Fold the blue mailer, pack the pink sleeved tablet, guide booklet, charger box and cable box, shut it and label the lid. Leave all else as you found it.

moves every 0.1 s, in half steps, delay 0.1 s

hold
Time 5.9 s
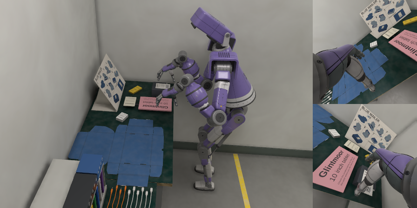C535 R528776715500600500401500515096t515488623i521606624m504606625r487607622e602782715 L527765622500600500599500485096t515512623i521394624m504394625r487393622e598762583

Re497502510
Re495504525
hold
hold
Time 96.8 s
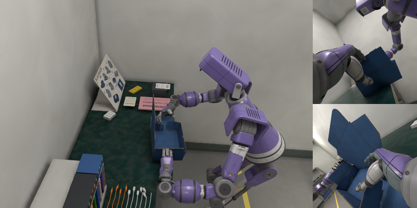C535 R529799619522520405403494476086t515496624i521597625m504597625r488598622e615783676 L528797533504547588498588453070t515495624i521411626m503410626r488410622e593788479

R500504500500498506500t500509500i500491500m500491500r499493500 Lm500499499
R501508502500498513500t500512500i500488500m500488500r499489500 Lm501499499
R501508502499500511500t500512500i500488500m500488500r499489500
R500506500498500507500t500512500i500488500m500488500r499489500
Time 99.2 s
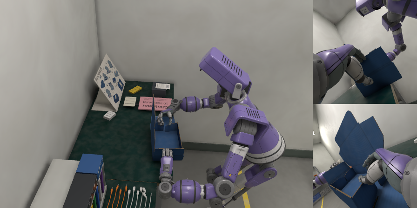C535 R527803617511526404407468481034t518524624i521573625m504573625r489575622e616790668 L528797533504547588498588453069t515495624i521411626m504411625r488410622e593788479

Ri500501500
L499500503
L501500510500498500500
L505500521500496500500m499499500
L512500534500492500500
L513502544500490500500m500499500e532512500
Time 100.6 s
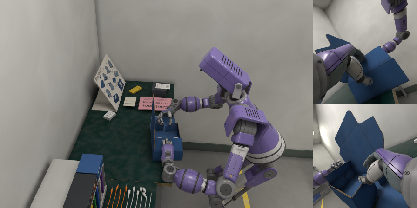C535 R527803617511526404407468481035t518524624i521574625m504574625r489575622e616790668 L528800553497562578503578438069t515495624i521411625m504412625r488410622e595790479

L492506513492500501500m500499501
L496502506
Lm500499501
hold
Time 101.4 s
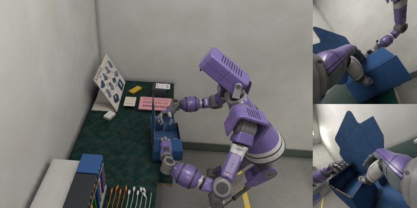C535 R527803617511526404407468481035t518524624i521574625m504574625r489575622e616790668 L526802559497578563504563422066t515494624i521414626m504412626r488413622e590787478

L499526511446498497500t501496500i500501500m500500499r500502500
L499522504459500497500t501493500
L499518503464500500500t501490499i500502499m500500499r500499500
L498516501470500500500r500503500e470484510
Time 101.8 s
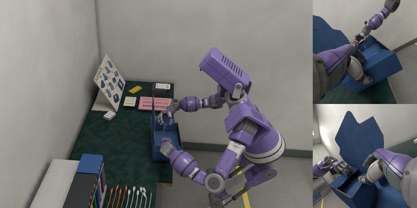C535 R527803617511526404407468481035t518524624i521574625m504574625r489575622e616790668 L526808560499597525505525403056t515489624i521420625m504417625r488421622e579779477

L498516501474500498500t500495500i500506500m500504500r500504500e474486511
L498516501478500497500t500496500i500506500m500503500r500505500
L498516501480500498500t500496500i500505500m500503500
L499514498483500499500t500495500i500504500m500503500r500503500
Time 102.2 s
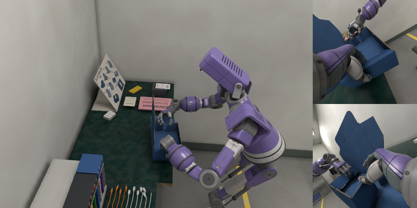C535 R527803617511526404407468481035t518524624i521574625m504574625r489575622e616790668 L526811559500600506506506400046t515483624i521424625m504421625r488424622e574776479

L499512498483500499500t500495500m500503500r500503500
L500514500475500502500t500495500i500504500m500503500r500503500
L499514503468500505500t500496499i500504499m500503500r500503500
L501514502463500504500t500496499i500503500m500503500r500503500
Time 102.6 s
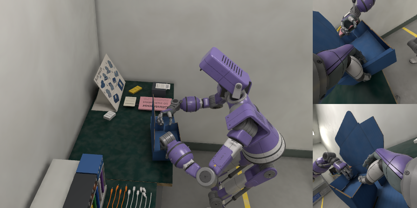C535 R527803617511526404407468481035t518524624i521574625m504574625r489575622e616790668 L526814558500600491506491401038t515479624i521427625m504424625r488428622e570775482

L501514504465500503500t500495499i500503500m500503500r500503500
L499510503478500503500t500494499i500503500
Lt500496500
Lt500499500i500501500
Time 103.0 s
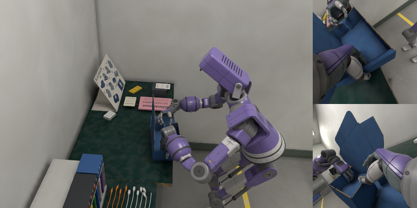C535 R527803617511526404407468481035t518524624i521574625m504574625r489575622e616790668 L526816558497595469506469405033t515477623i521431625m504428625r488432622e565774488

Lt499500500i500500501m500499500
Lt500497500i500502500m500501500
L500502500t501488498i499507499m500503500
L499502496t501486497i499508498m500503499
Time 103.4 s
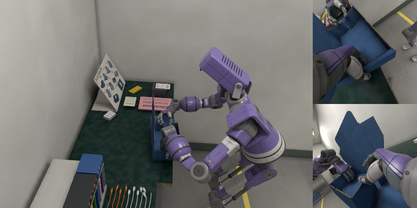C535 R527803617511526404407468481035t518524624i521574625m504574625r489575622e616790668 L526816558497595469506469405033t515478624i521430625m504428625r488432622e564774488

L500500494t501485497i500510498m500504499r500502500
L501500496t501486497i500510497m500504499r500503500
L499500496t501487497i500509498m500504500r500503500
L499500496t501487497i500508498m500504500r500503500
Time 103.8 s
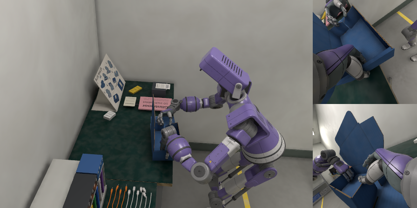C535 R527803617511526404407468481035t518524624i521574625m504574625r489575622e616790668 L526816556496595469506469405020t515469623i521437624m504433624r488434622e565774487

L499500496502500499500t501486496i500508498m500504500r500503500
L499500498504500501500t501485495i500508497m500504499r500503500
L499500498509500501500t501485495i499509497m500504499r500503500
L499500498511500501500t501485495i499508498m500504499r500503500
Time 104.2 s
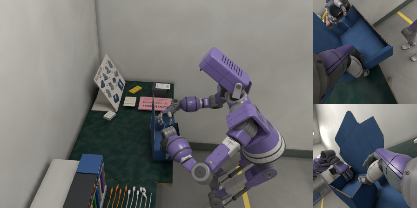C535 R527803617511526404407468481035t518524624i521574625m504574625r489575622e616790668 L526816555497595469507469405010t515465622i521442623m504437624r488437622e566774486

L499502498513502500500t501484495i499509498
L499504498515502499500t502484494i500512496m500503499r500502500
L499508498515502499500t502481493i500514495m500505499r500503500
L499510498515500501500t502480492i499515494
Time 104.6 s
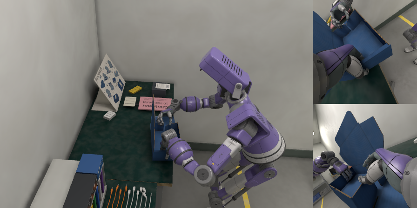C535 R527803617511526404407468481035t518524624i521574625m504574625r489575622e616790668 L526816554496597478506478403006t515462622i521442624m504441623r488441622e569774483

L501512497515500501500t502479491i499515494m500505499
L499512496513502500500t503477490i499515494m500505498r500505498
L499512496508502499500t503475489i500516494m501505498
R498510501 Lm501506498r500505498
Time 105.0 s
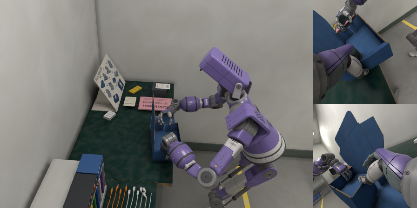C535 R527803617511526404407468481035t518524624i521574625m504574625r489575622e616790668 L526816554495599488506488401004t515462622i521444624m504443623r488443622e572775479

Lt503474488i499517493
Lt503473487i497517492m500506497
Lt503472487i497518492m500506497r501505498
R500500500 Lt503471486i498518491m500507497
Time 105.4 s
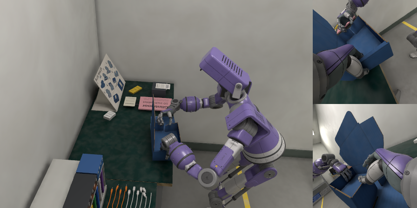C535 R527803618511526404407468481035t518524624i521574625m504574625r489575622e616790668 L526816554495599489506490401004t515462622i522444624m505443623r487443622e573775479

R499490498t497495500i500501500 Lt504470485i500519491
R497476499t498495500m500501500
R498462501t499497500 Lt505468484i500520491m500508497
R498464501 L495512491
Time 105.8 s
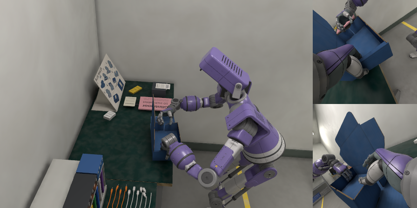C535 R527800617511526404407469481040t516520624i521575625m504575625r488575622e617789669 L527816555495599489505490401003t514462622i517444624m504443623r488443621e573775479

R499474498500500500500 L492512484500502500500t506467483i502521490m501509496r501506498
R502484487506494504500e494490513 L490512478499506498500t505467482i500522489m501509495
R505488471512490511500e487490511 L488512470497506499500t504467481i499524488m501510494r500507497
R509486446523482519500 L489512468498506501500
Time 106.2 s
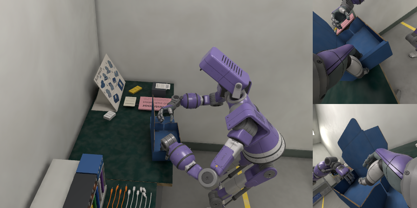C535 R528794617512528405407468479041t515519624i521575625m504575625r488575622e617787672 L526816553495599490503490401003t516461622i520443624m505443623r488444622e573775478

R513482426533474529500 L489512468500506500500
R518482416538468531500 L490512470499506498500
R519482413541468533500 L490512472497506499500
R520480411541468535500 L490512472498504501500
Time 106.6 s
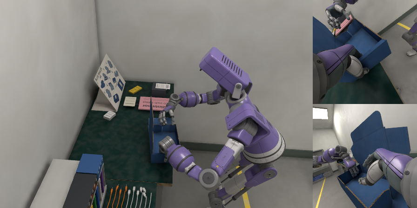C535 R531792603521550416420459456041t515519624i521575625m504575625r488575622e610785673 L524816548495599491498490400003t516461622i520442625m505443623r487445621e573773476

R520480411541470533500 L492512475498504501500t502468482i499525487m500511494r501505498
R522484408541468533500 L494512481
R522490410541468533500
R521500413539468533500
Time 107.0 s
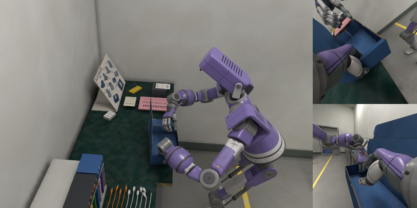C535 R535789587522575437440459431041t515519624i521575625m504575625r488575622e596781671 L523816545494599491495490401003t517460622i521442625m505443623r487445621e573772475

R521510413539470533500
R521516413539470533500
R522518415538470531500
R516520416534472526500 Lt501469483m499511494
